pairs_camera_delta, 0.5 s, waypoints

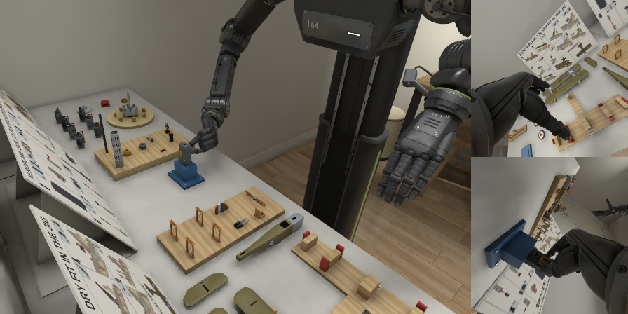R -124 -21 935, -75 49 -45, 65 43 -62, 5, tips 12 27 105, 13 51 106, 5 38 53, -9 35 47, -18 35 43. L 259 37 531, -4 84 55, 73 -35 59, 81, tips 13 10 103, 18 -89 104, 3 -90 105, -11 -90 102, -24 -88 86. Base. Camera 1384, 4 -84 -54

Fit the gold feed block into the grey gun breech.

R: position x=-4 y=+1 z=-2 grip=-5 thumb thumb_x=+0 thumb_y=+1 thumb_z=-1 index index_x=+0 index_y=-1 index_z=-1 middle middle_x=+0 middle_y=+0 middle_z=+0 ring ring_x=+0 ring_y=+0 ring_z=+0 little little_x=+0 little_y=+0 little_z=+0 | L: position x=+0 y=+0 z=+0
